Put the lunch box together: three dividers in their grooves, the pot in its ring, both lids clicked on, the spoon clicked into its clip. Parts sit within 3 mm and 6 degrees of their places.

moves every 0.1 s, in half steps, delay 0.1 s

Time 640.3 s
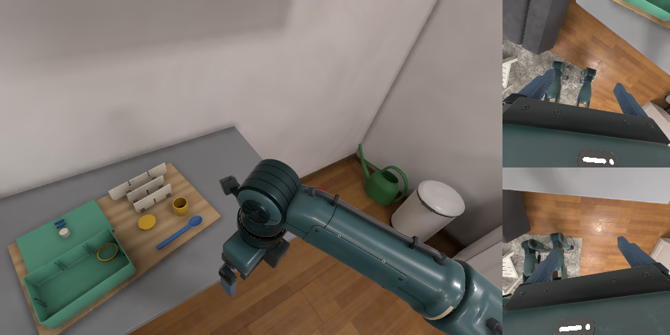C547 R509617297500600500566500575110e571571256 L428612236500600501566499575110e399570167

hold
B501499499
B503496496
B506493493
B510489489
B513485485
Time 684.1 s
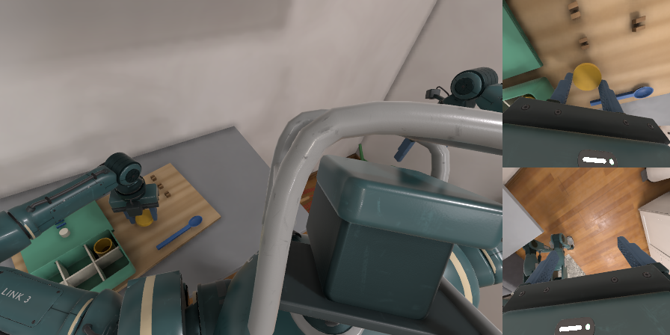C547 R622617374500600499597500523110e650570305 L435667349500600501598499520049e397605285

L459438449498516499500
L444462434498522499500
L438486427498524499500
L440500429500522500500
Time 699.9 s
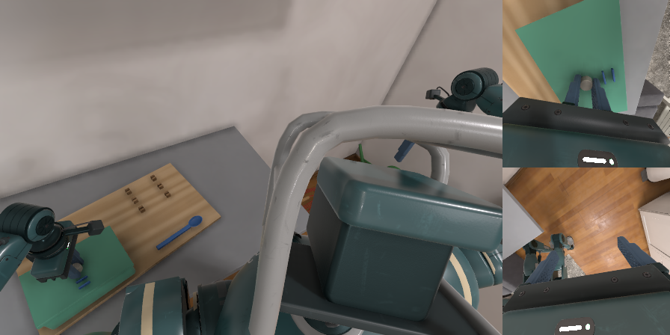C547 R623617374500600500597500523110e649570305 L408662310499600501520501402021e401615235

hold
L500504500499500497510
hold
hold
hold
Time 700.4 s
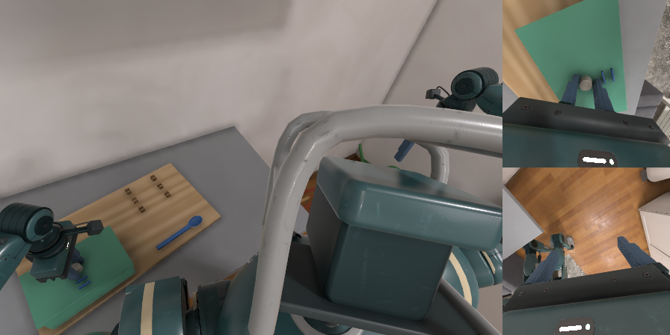C547 R622617374500600499597500523110e649570305 L408662310500600500520500402030e401615235

hold
hold
L499484502
L504464506
L530460520499494502500
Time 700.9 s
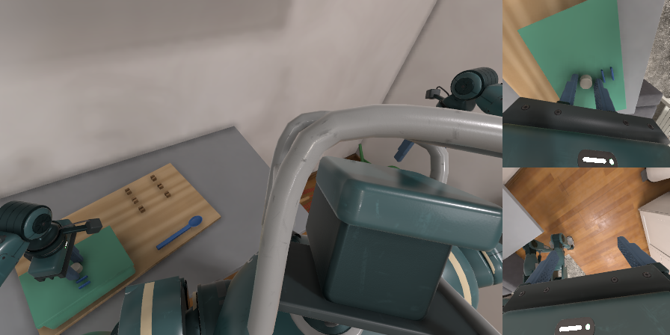C547 R622617374500600499597500523110e649570305 L408660310500600500520500402031e401615235

L559470535499488502500
L577484548500480500500
L584494553500472500500
L586498553500468500500
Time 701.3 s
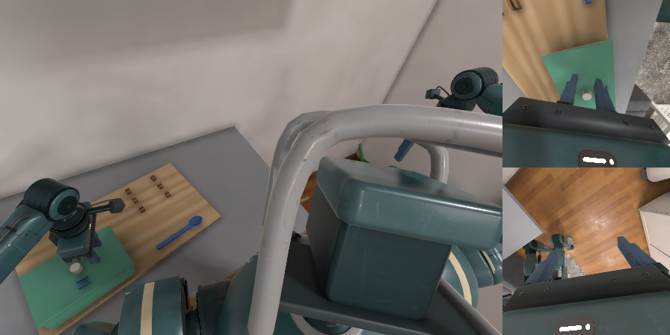C547 R622617374500600499597500523110e649570305 L422654318499600500532501405031e397611246

L586500553501466498500
L588502554501466498500e498466604
L586504553501466498500e506464605
L584514553500468500500
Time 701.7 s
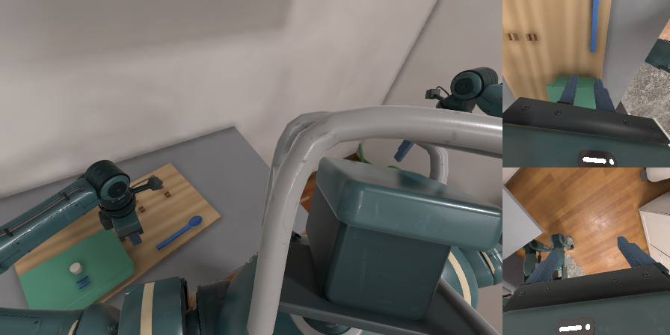C547 R622617374500600499597500523110e649570305 L441654330499600500554500416031e395604268

L577528548500474500500
L554548535501482498500
L529560517
L510552507
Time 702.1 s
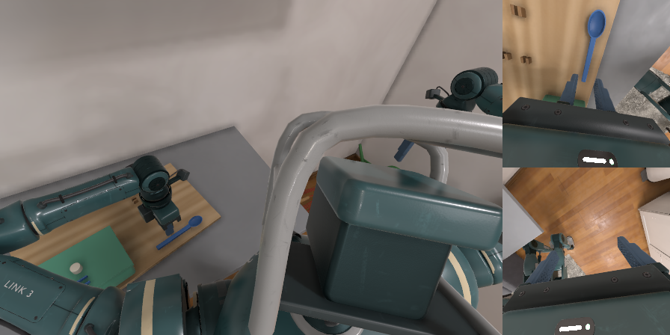C547 R622617374500600499597500523110e649570305 L455662339500600499567500426031e398601289

L501536503
L500518500
hold
L500500500500498500500
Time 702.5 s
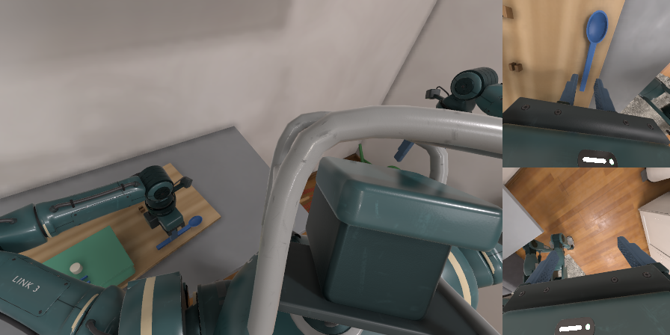C547 R622617374500600499597500523110e649570305 L456669339500600500567500426031e399604291

hold
L498500499500500500500
hold
L500500500
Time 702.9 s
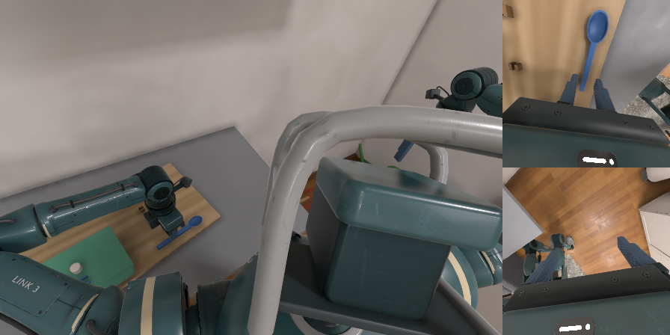C547 R622617374500600499597500523110e649570305 L456669339500600500568500427031e399604291

hold
L499504502
L500520500
L502538501
L500542500e503510508
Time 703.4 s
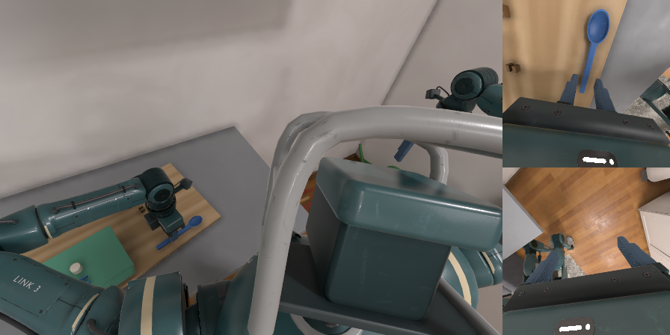C547 R622617374500600499597500523110e649570305 L456672339500600500568500426031e399604291

L500534500e500504504
L500518500
hold
hold
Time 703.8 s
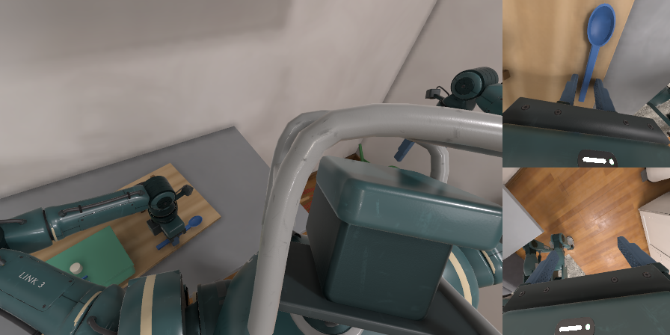C547 R622617374500600499597500523110e649570305 L456678339500600500568500427031e399606293

L500500500500500500469
hold
hold
hold
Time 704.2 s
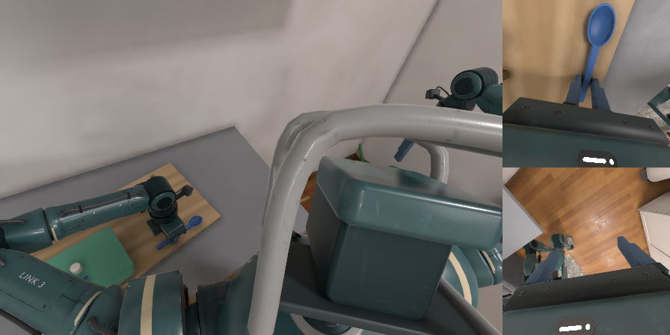C547 R622617374500600499597500523110e649570305 L456678339500600500568500427015e399606293

hold
hold
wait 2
L500484500
L500464500
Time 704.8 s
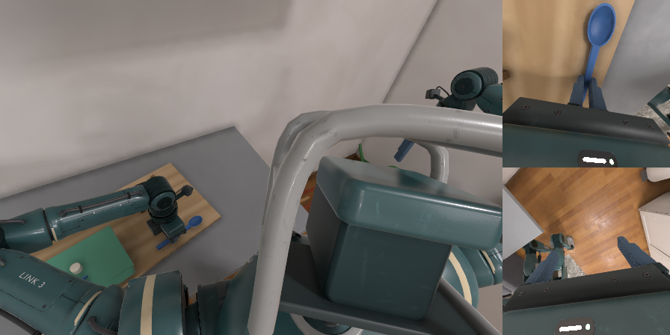C547 R622617374500600499597500523110e649570305 L456677339500600500568500427011e399606293

L496446498
L492434492
L478424479
L463424466
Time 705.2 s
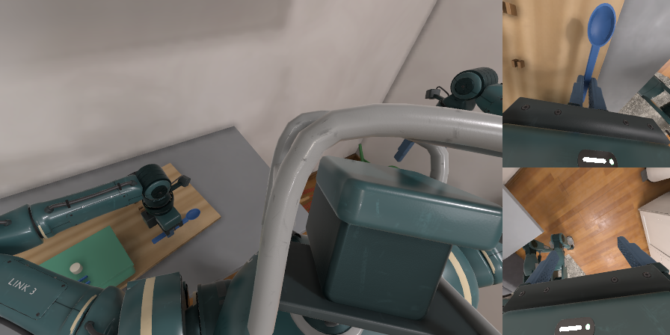C547 R622617374500600499597500523110e649570305 L455665338500600500568500426011e398603290

L445444451
L433466439
L427484433500502500500
L425496432500502500500
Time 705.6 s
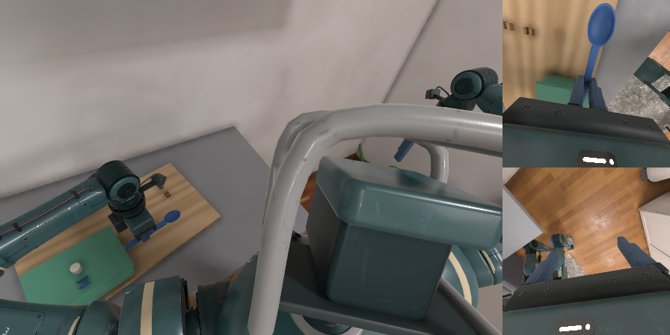C547 R622617374500600499597500523110e649570305 L442654327500600500568500426011e395603271

L425502432
L424502434
L423502433e531544396
L425502432e537546407
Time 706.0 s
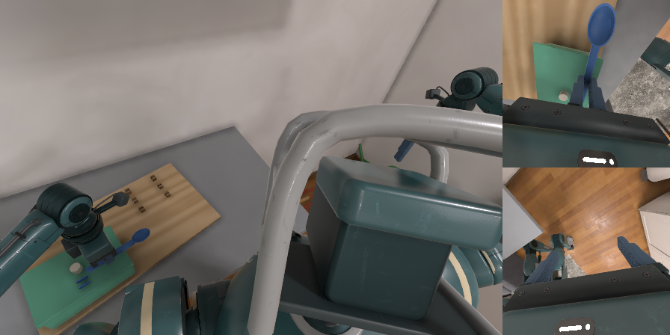C547 R622617374500600499597500523110e649570305 L425653312500600501567500426011e397611245

L433504439e537534422
L442508448e534512438
L459514464e525498459
L478514481e514492478
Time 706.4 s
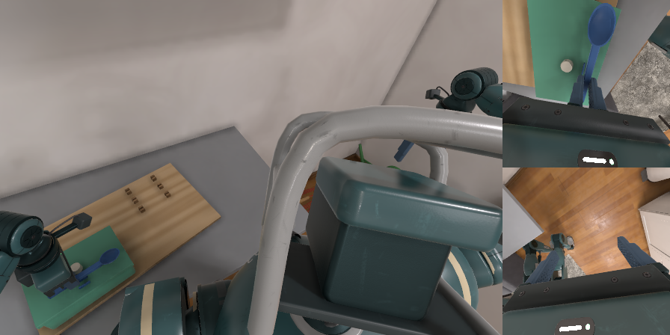C547 R622617374500600499597500523110e649570305 L412655299500600500567500426011e405618228

L490510493
hold
hold
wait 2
L502508501
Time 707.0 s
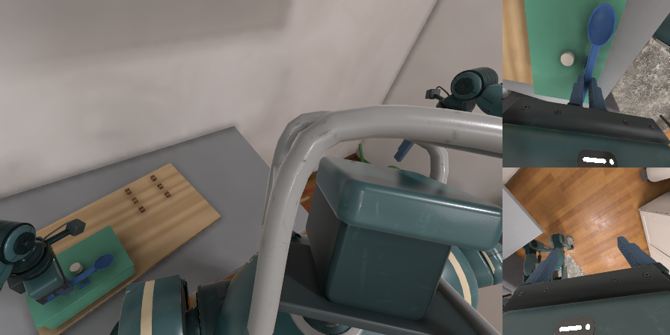C547 R622617374500600499597500523110e649570305 L410656298500600500567500426011e407617224

L503516499497500501500
L501518498
L500514500
L499508502
